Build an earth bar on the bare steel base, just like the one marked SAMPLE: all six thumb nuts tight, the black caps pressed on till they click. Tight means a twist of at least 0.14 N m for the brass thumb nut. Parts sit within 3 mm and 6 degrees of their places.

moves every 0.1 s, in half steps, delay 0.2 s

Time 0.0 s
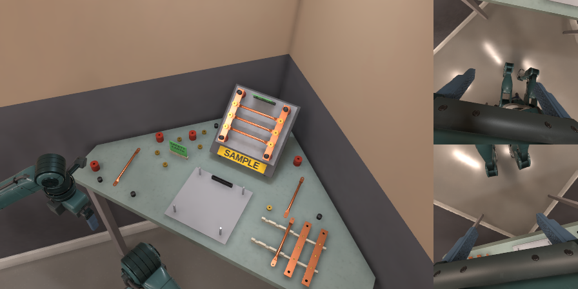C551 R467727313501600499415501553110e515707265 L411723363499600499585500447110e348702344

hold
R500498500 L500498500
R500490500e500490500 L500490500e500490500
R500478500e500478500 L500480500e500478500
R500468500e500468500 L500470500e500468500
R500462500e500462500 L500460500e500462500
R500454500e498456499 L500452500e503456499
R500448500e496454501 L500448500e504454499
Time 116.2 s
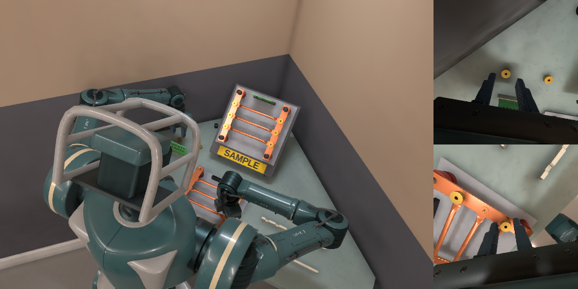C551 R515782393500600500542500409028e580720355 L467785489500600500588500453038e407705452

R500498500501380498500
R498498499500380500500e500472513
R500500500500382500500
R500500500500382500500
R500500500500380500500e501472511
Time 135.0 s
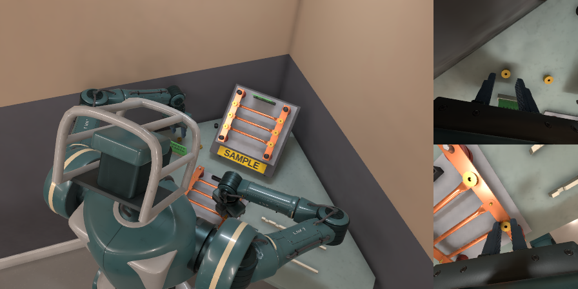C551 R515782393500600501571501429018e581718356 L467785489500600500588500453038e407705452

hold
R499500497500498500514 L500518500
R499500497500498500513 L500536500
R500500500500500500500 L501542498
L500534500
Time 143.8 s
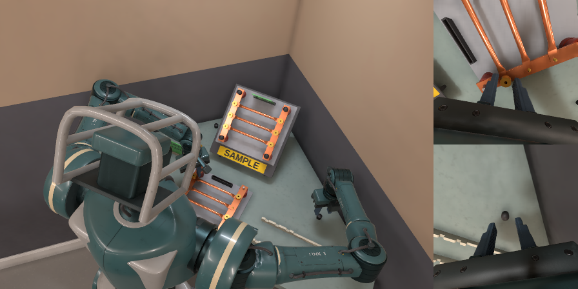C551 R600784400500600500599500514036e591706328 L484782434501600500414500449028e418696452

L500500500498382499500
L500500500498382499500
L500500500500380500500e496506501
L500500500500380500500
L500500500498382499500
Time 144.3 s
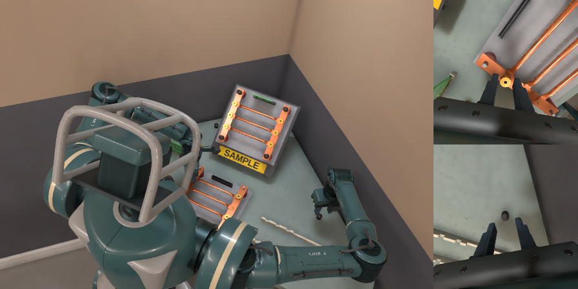C551 R600784400500600500599500514036e591706328 L484782434500600500507500400028e417699452

L500500500498380499500e494510500
L500500500501380498500
L500500500500382500500
L500500500498380499500e496514499
L500500500498380499500
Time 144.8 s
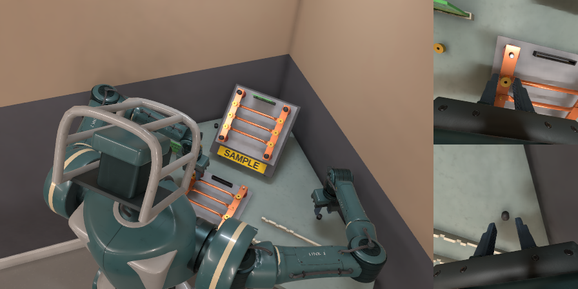C551 R599784400500600500599500514036e591706328 L484782434500600500592500462028e416701452

L500500500498380499500e496510499
L500502500500380500500
L500500500500390500472
L500500500501430498500e498504499
hold
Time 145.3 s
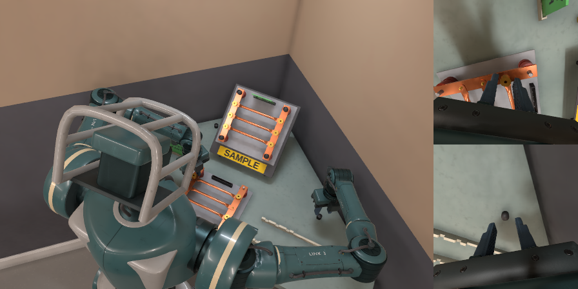C551 R600784400500600500599500514036e591706328 L484782434500600500575500566028e415705452

L500500500500496500500
L500500500500508500500
L500500500500550500500
L500500500500596500500
L500500500502616501500e506484502
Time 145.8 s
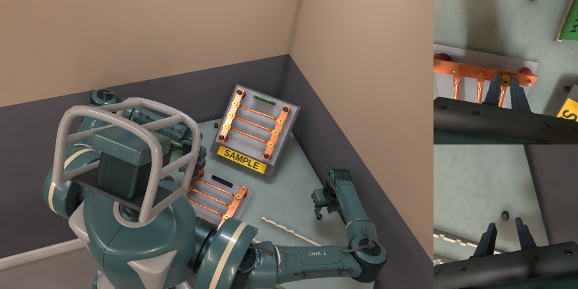C551 R599784400500600500599500514036e591706328 L484782434500600500553500585019e414705452

L500500500502620501500
L500500500502620501500
L500500500500620500500e502490501
L500500500502620501500
L500500500502622501500e508484501
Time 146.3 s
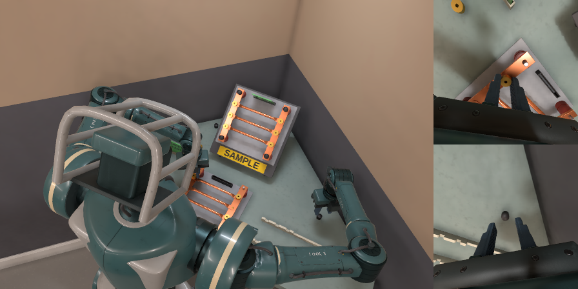C551 R600784400500600500599500514036e591706328 L484782434500600500600500501019e415703452

L502500501502620501500
L502500501502620501500
L500500500502620501500e506488500
L500500500501620503500
L500500500501620503500
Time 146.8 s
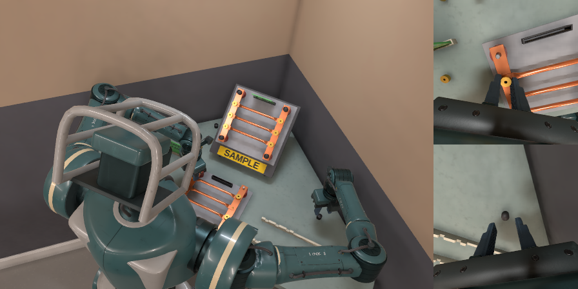C551 R599784400500600500599500514036e591706328 L484782434501600500545500411019e416699452

L500500500502622501500e502490501
L500502500500620500500
L500502500502620501500e506488502
L500500500502620501500
L500500500502620501500
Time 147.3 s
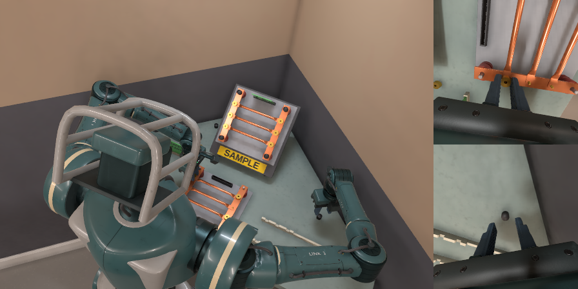C551 R599784400500600500599500514036e591706328 L484782434501600499439500420018e418697452

L500500500502622501500e504492499
L500502500502620501500
L500502500502620501500e502490501
L500502500500620500500
L500502500500622500500
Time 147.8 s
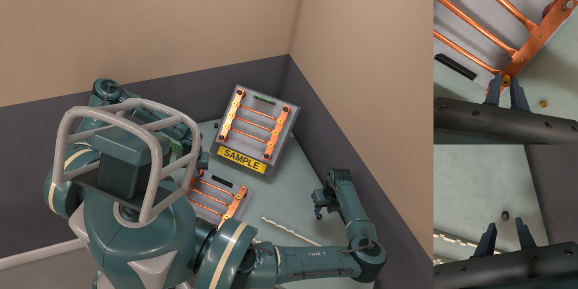C551 R600784400500600500599500514036e591706328 L484782434500600500402500520018e419695452

L500502500502620501500e504492499
L500502500502620501500
L500502500502612501500
L500502500500570500500
L500500500500526500500
